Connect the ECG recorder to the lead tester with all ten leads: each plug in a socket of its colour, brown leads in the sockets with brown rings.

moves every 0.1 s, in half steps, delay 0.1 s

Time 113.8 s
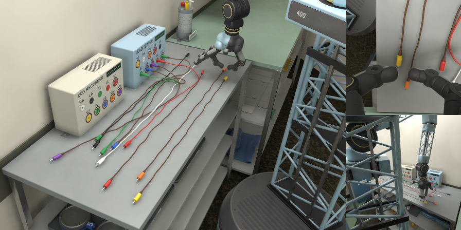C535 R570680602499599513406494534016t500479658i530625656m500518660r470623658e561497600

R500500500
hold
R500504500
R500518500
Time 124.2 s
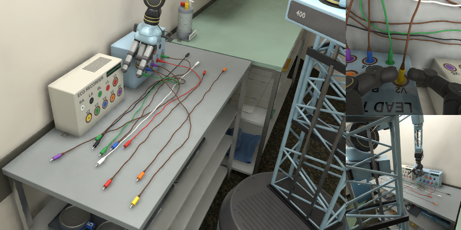C535 R482666579484599499466493406015t500479658i530623658m500517660r470624658e543495575

R557476517500528498500
R573484533500540498500
R591494549500550498500
R601500562500556498500
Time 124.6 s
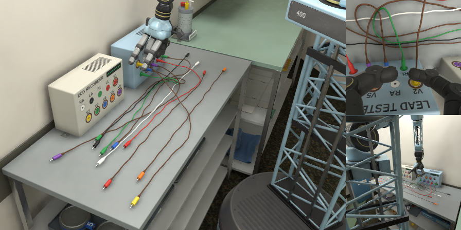C535 R495661584484599502446493416016t500479658i530624657m500518660r470625657e547487573

R606510573500558498500
R603516580500558498500
R599520582500558498500
R595522585500558498500
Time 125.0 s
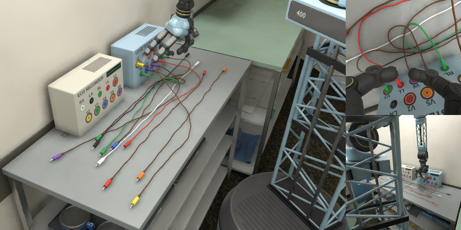C535 R516664599487599507417493445016t500479658i530624657m500518660r470625657e551484577

R592526589502560498500
R584530592502560498500
R570534590500560498500
R555536588500558498500
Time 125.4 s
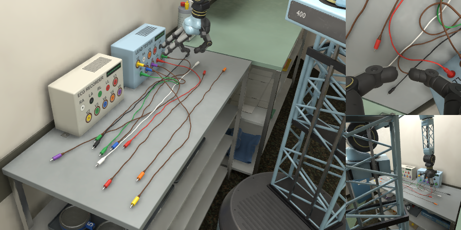C535 R536670620493599512401494490016t500479658i530624657m500518660r470625657e557490591

R538536580500556498500
R521534568500552498500
R505528552500544498500
R495524539500536500500
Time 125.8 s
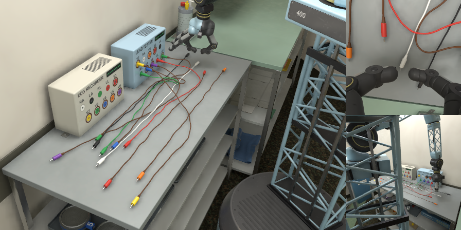C535 R541676633498599513403495523016t500479658i530624657m500518660r470625657e558496596

R491520523502524500500
R492516513502516500500
R493508505
hold
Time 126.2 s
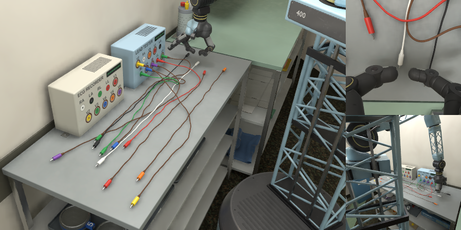C535 R540680638500599513408495539016t500479658i530624657m500519660r470625657e554502596

R500500500500500500500
hold
hold
R500518498
